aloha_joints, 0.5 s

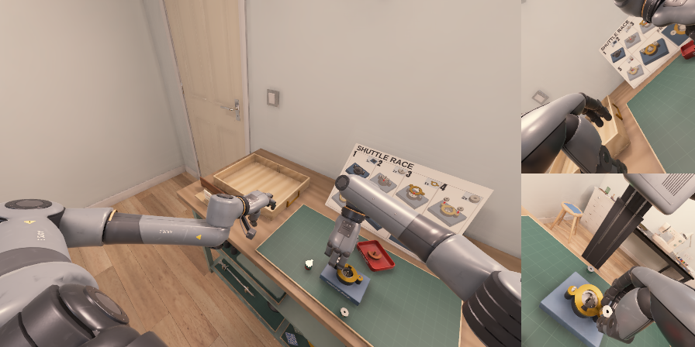R joints 76 13 -70 49 108 -102 -120, 545 7 876, 0 0 -100, -99 16 0, 16, tips 17 31 123, 25 63 124, 6 63 125, -13 40 67. L joints 10 84 -42 125 2 -36 74, 549 280 925, 34 4 -94, -92 21 -33, 69, tips 16 -4 124, 27 -89 125, 6 -89 125, -13 -40 67. Torso joints 667. Camera 126 44 1439, 71 41 -57, 50 -87 0
[0.170, 1.462, -0.727, 2.179, 0.041, -0.633, 1.295, 0.72, 0.016, -0.004, 0.124, 0.027, -0.089, 0.125, 0.006, -0.089, 0.125, -0.013, -0.040, 0.067, 1.319, 0.233, -1.219, 0.857, 1.884, -1.785, -2.103, 0.17, 0.017, 0.031, 0.123, 0.025, 0.063, 0.124, 0.006, 0.063, 0.125, -0.013, 0.040, 0.067, 0.667]

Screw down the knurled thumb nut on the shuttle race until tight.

[0.166, 1.460, -0.726, 2.176, 0.036, -0.629, 1.297, 0.72, 0.016, -0.004, 0.124, 0.028, -0.090, 0.125, 0.006, -0.089, 0.125, -0.013, -0.041, 0.066, 1.215, 0.454, -1.172, 1.156, 1.941, -1.486, -1.583, 0.00, 0.021, 0.062, 0.109, 0.024, 0.048, 0.118, 0.006, 0.049, 0.117, -0.013, 0.040, 0.061, 0.668]
